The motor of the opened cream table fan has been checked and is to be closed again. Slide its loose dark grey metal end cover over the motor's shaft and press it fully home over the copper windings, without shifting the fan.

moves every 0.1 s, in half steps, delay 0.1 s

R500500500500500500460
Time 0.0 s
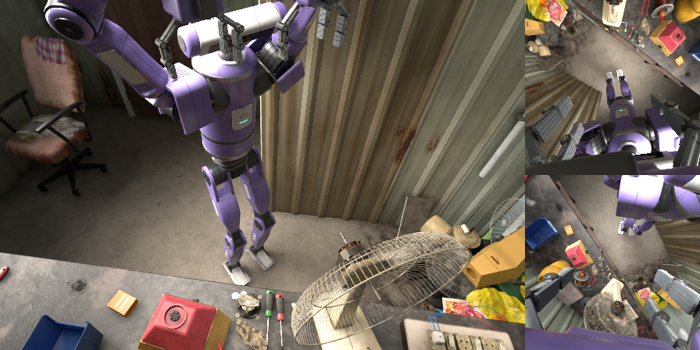C547 R467581398500600500580500561128e398562422 L524581417500600500420500440128e550550491

R494512498501506498460
R485532496499514496460e464526480
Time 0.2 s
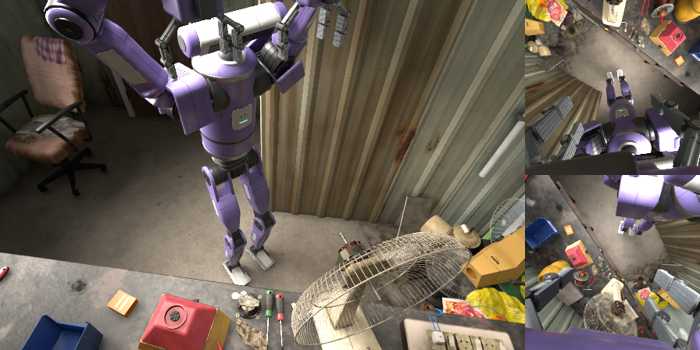C547 R467582398501600500581499559128e397562422 L524581417500600500420500440128e550550491

R471554492500522492500e441542472
R462572488501530490500e428556468
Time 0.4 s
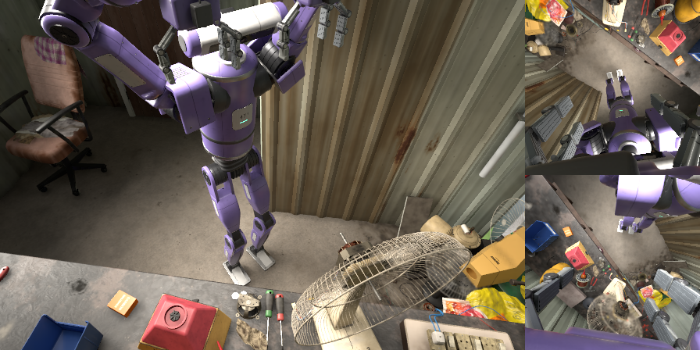C547 R464588398503600499585498552119e391567418 L524581417500600500420500440128e550550491

R460582485501534490465
R463586484501536490500
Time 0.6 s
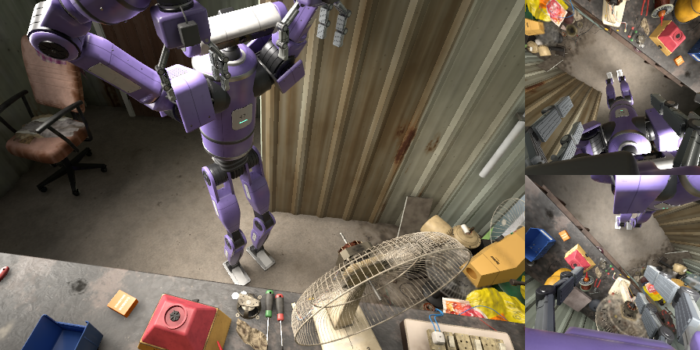C547 R460597396507600499591494541083e382574414 L524581417500600500420500440128e550550491

R470584482503536488500
R475586479505534489500
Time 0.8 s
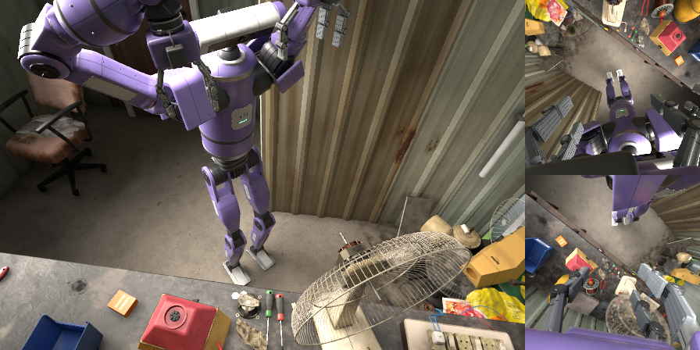C547 R456607394512599498596489527084e375585408 L524581417500600500420500440128e550550491

R477588477505534491500
R480588474505534491500
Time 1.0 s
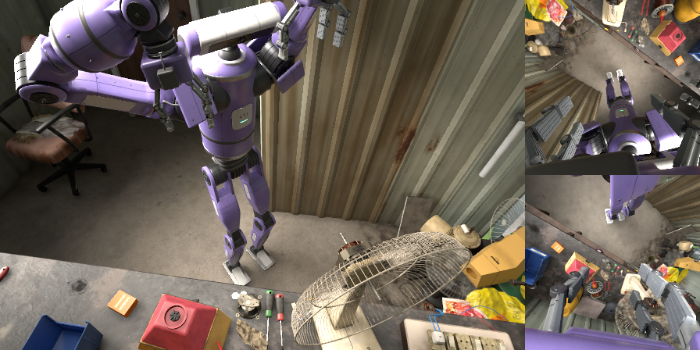C547 R454616392515599498598485515084e372598398 L524581417500600500420500440128e550550491

R487588472505534491500e505648410
R491588471506536491500e503630443
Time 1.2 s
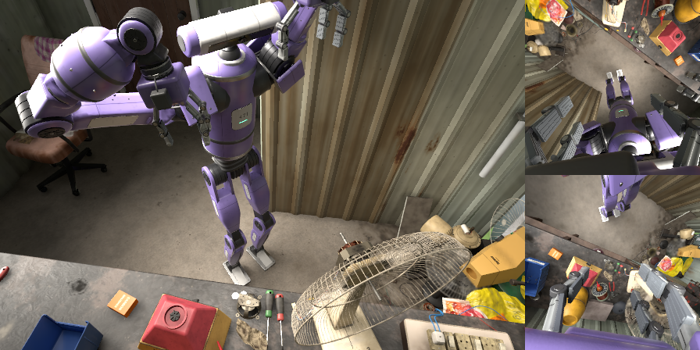C547 R452626389519598497598481502084e372616388 L524581417500600500420500440128e550550491

R494588469508536494500e485596486
R498586468508534494500e471566515
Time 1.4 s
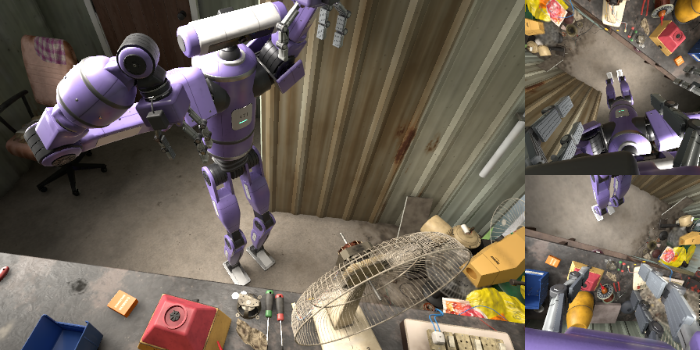C547 R452634386522598497597478491084e372623385 L524581416500600500420500440128e550550491

R502586468507534496500e466544526
R508584463507534496500e472534526
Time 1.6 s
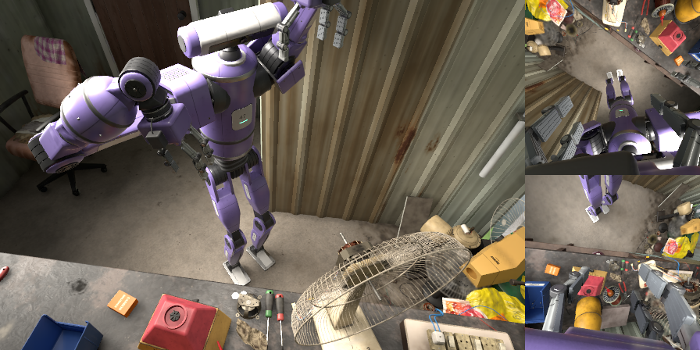C547 R452646381524597497594476474084e368633388 L524581417500600500420500440128e550550491

R512586462507534498500e481532518
R517584461507534498500e489526511
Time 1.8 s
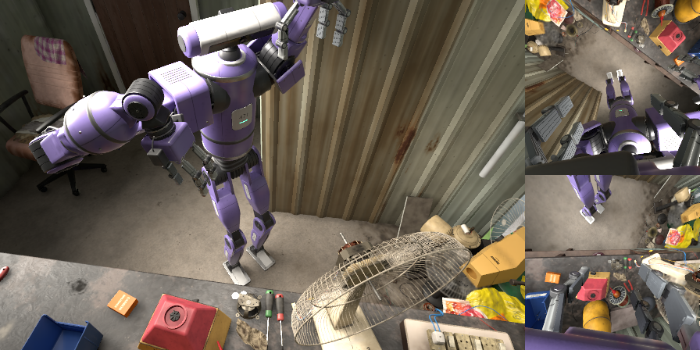C547 R453653378524597497590476464084e366635390 L524581417500600500420500440128e550550491

R520582462508534500500e492514506
R523582461508534500500e501496502
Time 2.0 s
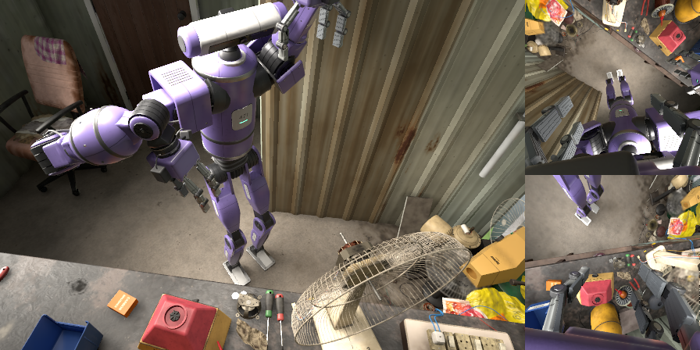C547 R455664373524597497583478449084e365638391 L524581417500600500420500440128e550550491

R525582461508536502500
R527580462508536502500e514474487 Le498498501
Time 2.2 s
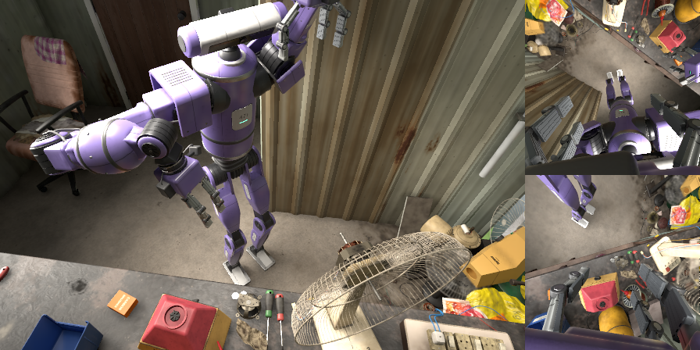C547 R458674369523597497576481437084e365635391 L524581417500600500420500440128e550550491

R529580460507534504500e525474478 Le499500502
R531576461507534506500e533496468
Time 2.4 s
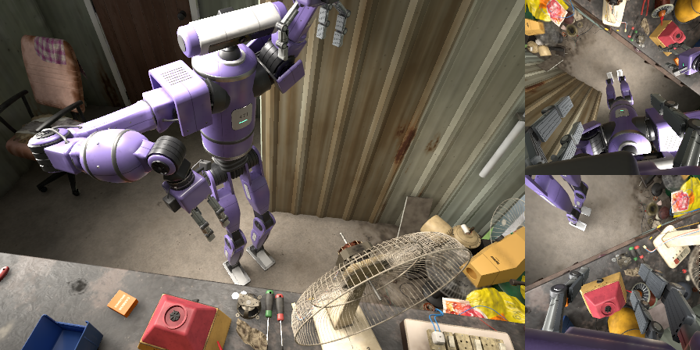C547 R461683365520598498567485427084e368632389 L524581417500600500420500440128e549550491

R531576461505534505500e538536458
R535580462507534506500
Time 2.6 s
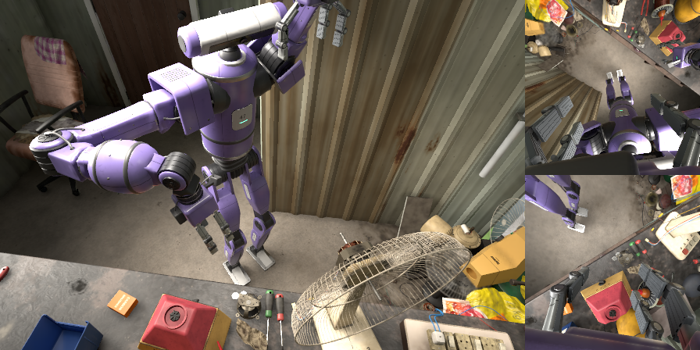C547 R464692361517598498557489419084e372636384 L524582416500600501420500440128e550551490

R537576462504534507500
R533582468506536510500
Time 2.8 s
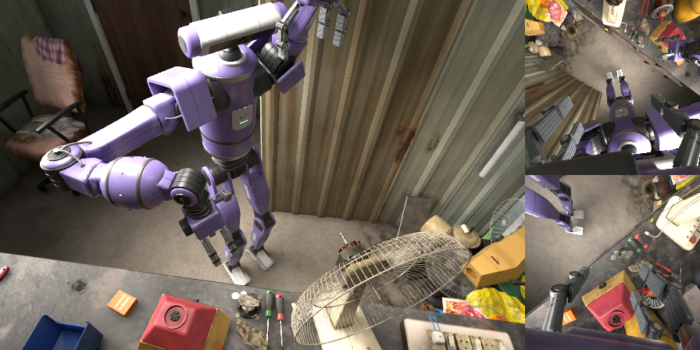C547 R467698358515599499549491413084e374640381 L524581417500600500420500440128e549550491

R536580466504536509500
R536582466504536509500
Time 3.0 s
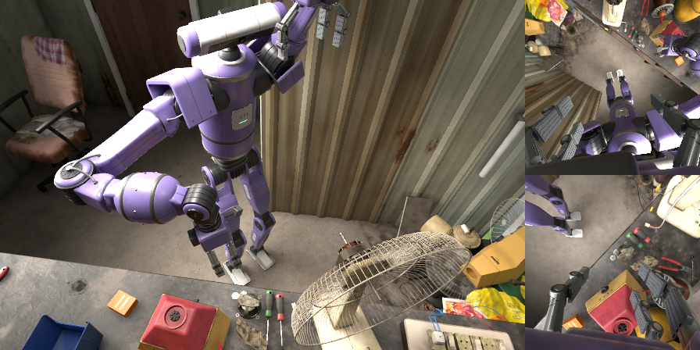C547 R472709353510599499534496406084e384654375 L524581417500600500420500440128e550550491

R535584470504536509500
R532582471501536511500
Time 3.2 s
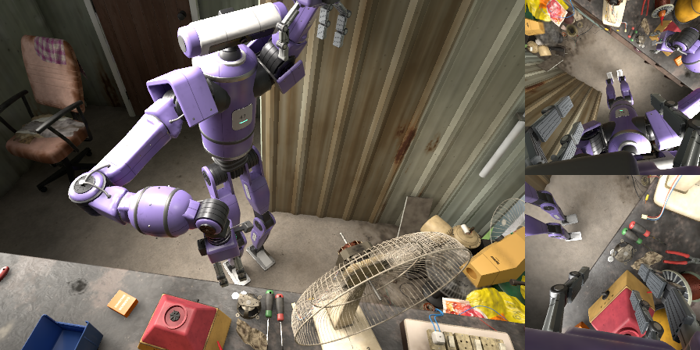C547 R475718350507600500521499402084e390661373 L524581417500600500420500440128e550550491

R532584473501534511500
R531586475500534508500
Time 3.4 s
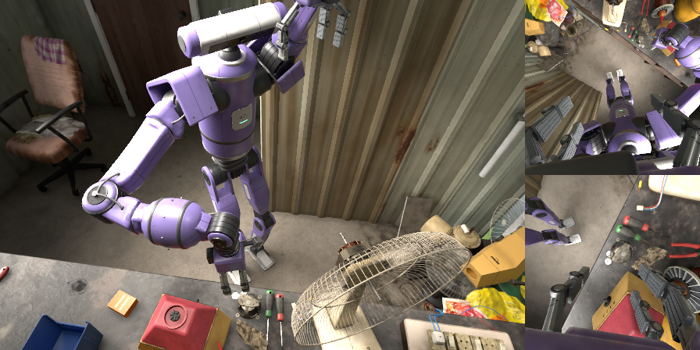C547 R479728347502600501508500400084e397668371 L524581417500600500420500440128e549550491

R528582479498530506500
R524572481499518502500
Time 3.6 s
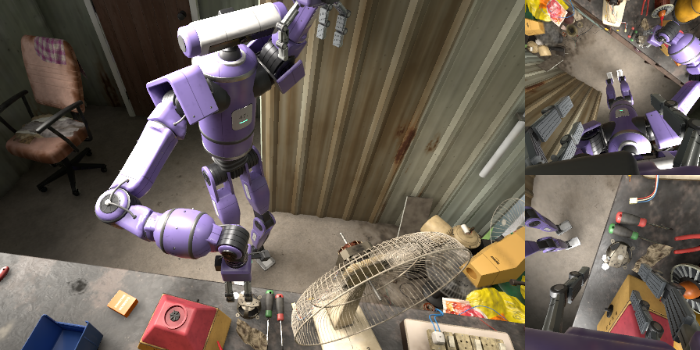C547 R482737345500600501496501400084e402674371 L524581417500600500420500440128e550550491

R518558486498508499500
R513544491
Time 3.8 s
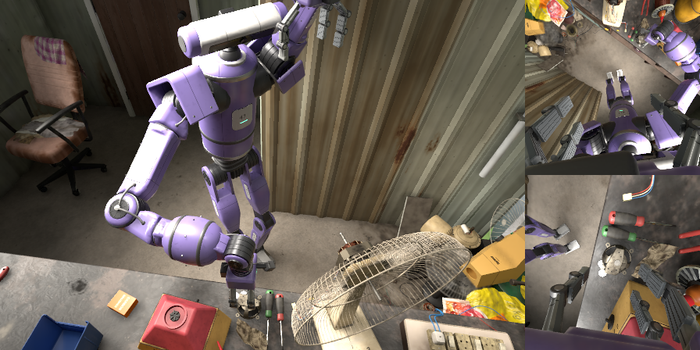C547 R484744343500600501492501400084e405677372 L524581417500600500420500440128e550550491

R507528496
hold
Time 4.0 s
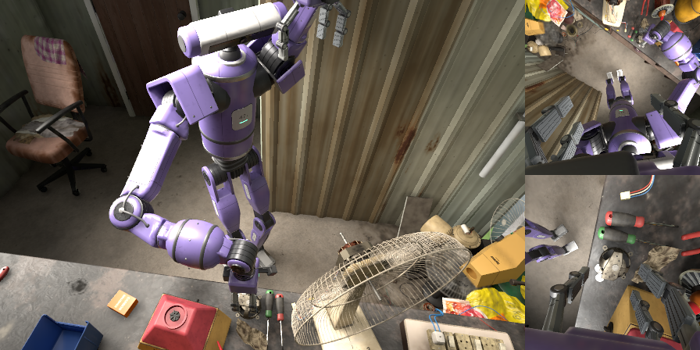C547 R485747343500600500492500400084e407679372 L524581417500600500420500440128e550550491

R501502498
hold
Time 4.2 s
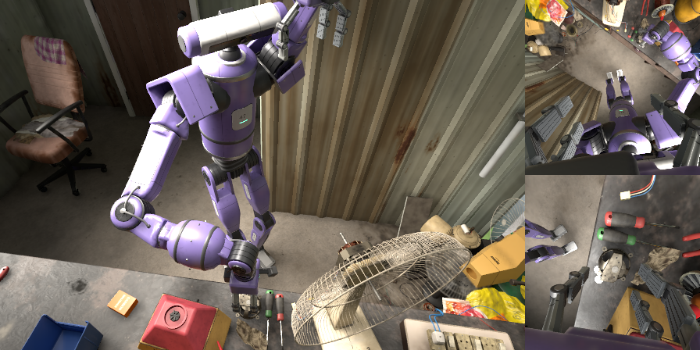C547 R485747343500600500492500400084e407679372 L524581417500600500420500440128e550550491

hold
R501516498500502500500
R502536494500504500500
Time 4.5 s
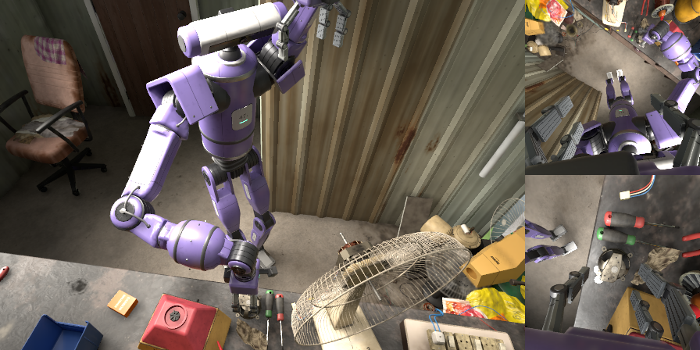C547 R485748343500600500492500400084e407679372 L524581417500600500420500440128e549550491

R503554497500506500500
R503562497
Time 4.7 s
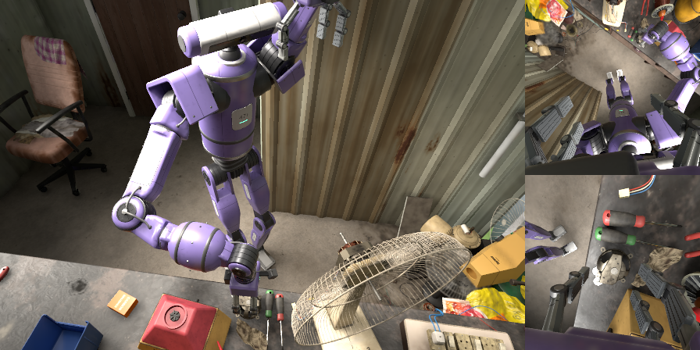C547 R486751342500600500491500400084e407680373 L524581417500600500420500440128e550550491

R501556498500502500500e510530515
R500538500
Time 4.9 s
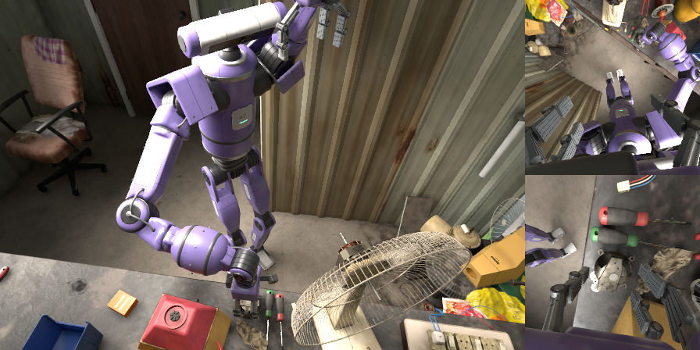C547 R486760342500600500489500401084e410685374 L524581417500600500420500440128e550550491

R500522500
R500514500
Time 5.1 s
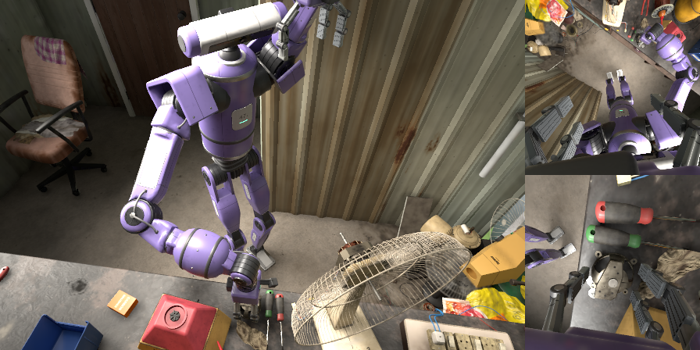C547 R486763342500600500488500401084e410686375 L524581417500600500420500440128e549550491

R500506500
hold
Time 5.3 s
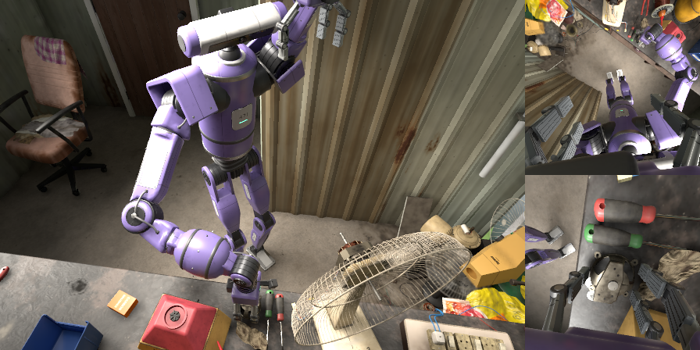C547 R486765342500600500489500401084e410687375 L524581417500600500420500440128e549550491

R500500500500500500475
hold
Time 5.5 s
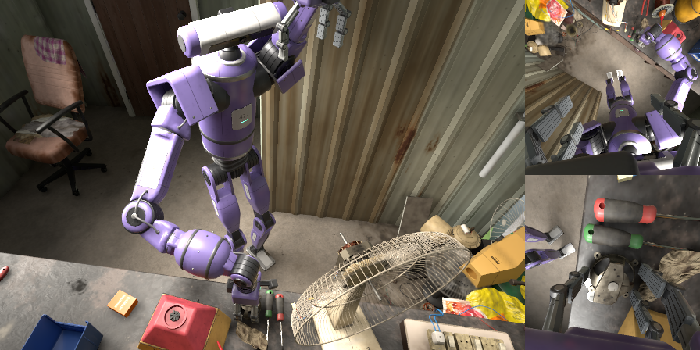C547 R486765342500600500489500401084e410687375 L524581417500600500420500440128e549550491

hold
hold
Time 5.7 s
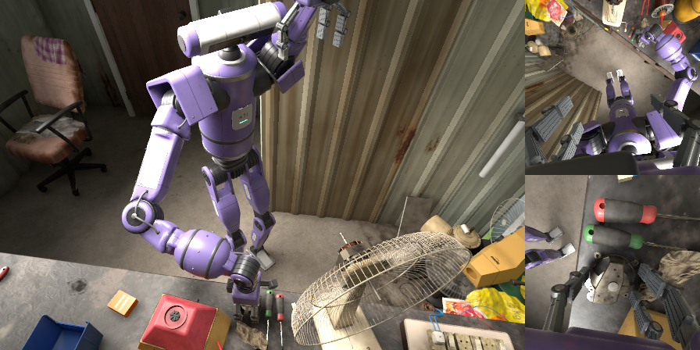C547 R486765342500600500489500401073e410687375 L524581417500600500420500440128e549550491

hold
hold
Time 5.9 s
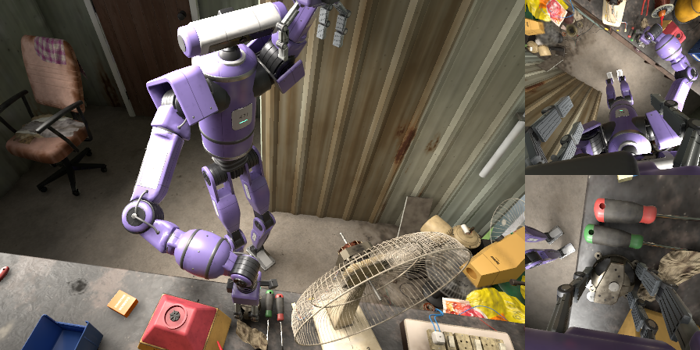C547 R486765342500600500489500401073e410687375 L524581417500600500420500440128e549550491

hold
hold
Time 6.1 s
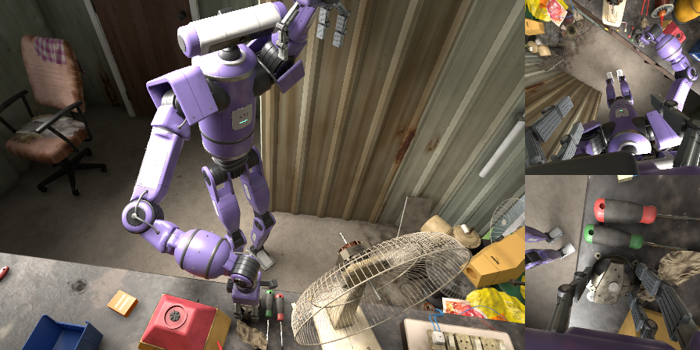C547 R486765342500600500489500401072e410687375 L524581417500600500420500440128e549550491

R500484500 L506508487498494501460
R501466502 L512520472496488501460
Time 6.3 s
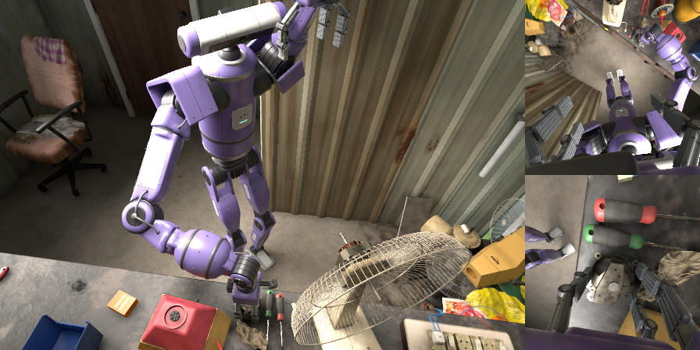C547 R486763342500600500489500401072e410686375 L524582416500600499421499438128e550550491

R505450503494500498500 L520530458496480501460
R511440505488498499500 L522536448493476502500
